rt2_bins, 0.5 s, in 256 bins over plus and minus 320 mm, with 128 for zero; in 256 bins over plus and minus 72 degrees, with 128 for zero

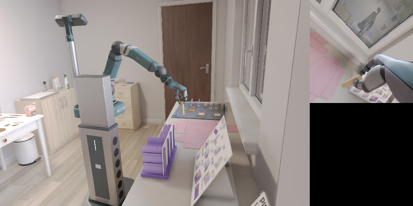R -11 -606 293, -10 -14 -99, -3 -99 14, 6, tips 16 32 124, 16 61 125, 7 45 63. Base. Camera -1270 -963 669, 88 38 -28, 38 -92 -5

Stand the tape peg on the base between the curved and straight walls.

0 129 128 128 128 128 128 255 128 128 128 128 128 128 128 128 128 89 126 137
